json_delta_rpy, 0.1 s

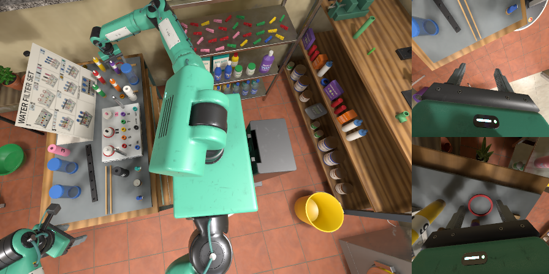R 542 -687 924, -1 -1 -100, -88 -47 1, 75. L 544 198 1129, -1 0 -100, -87 50 1, 69. Base. Camera 65 118 1836, -1 -31 -95, -100 8 -1

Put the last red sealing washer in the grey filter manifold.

{}
